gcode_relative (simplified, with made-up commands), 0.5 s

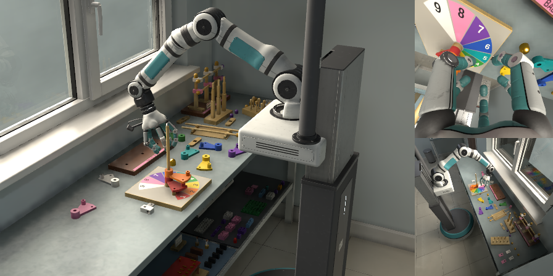R 560 34 862, -42 -1 -91, -44 -87 21, 59, tips 0 -37 146, 36 -12 147, 22 30 147, -22 30 147, -36 -12 147. Base. Camera -569 1856 1865, 42 -81 -41, -89 -46 0

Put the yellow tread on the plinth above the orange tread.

G91 G1 X-26.0 Y-100.9 Z-23.2 A-2.6 B-13.1 C-13.6 S59.5
